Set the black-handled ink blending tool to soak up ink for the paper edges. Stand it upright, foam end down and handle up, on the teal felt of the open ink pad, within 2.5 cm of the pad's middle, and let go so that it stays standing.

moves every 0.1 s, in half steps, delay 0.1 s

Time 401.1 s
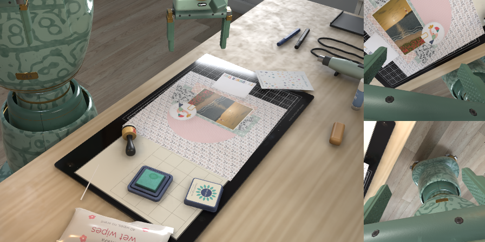C539 R412605433500600500402500483110e339551426 L510620463499600499401499483110e507540530

hold
L491502493e507506491
L481508481502500500500e519514479
L465518464506500501500e520510446
R500498502 L449526448512500502484e514500409
L439534438518500503500e510504384
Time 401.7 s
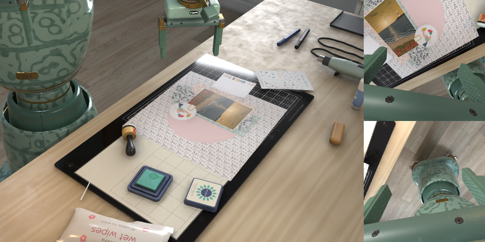C539 R412605433500600500402500483110e339551426 L502623455499600505401500483105e511541518

L435540433519498505471e509518376
L433544433517498505500e507534376
L435546435517500505480e501542379
L436550440519500505500e492552379
R498500500 L438556442521498505496e484564382
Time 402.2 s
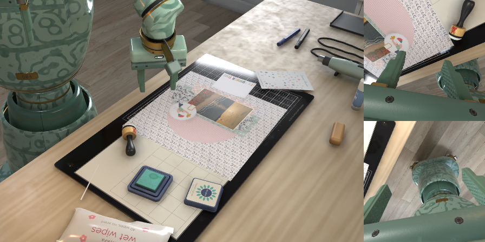C539 R412605433500600500402500483110e339551426 L487634439496597523402500483056e511547490

L445558447521498505500e480570396
L454556456519500505500e479570414
L466548470514500502500e485562439
L478536484506500501500e494548463
L489522492e500530486
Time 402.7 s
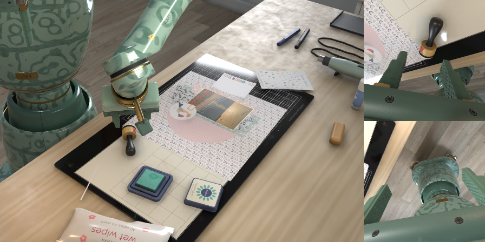C539 R411605433500600500402500483110e339551426 L474648427493591540402501482052e506564464

L496508497500500502500
hold
L500500500
L500500500
hold
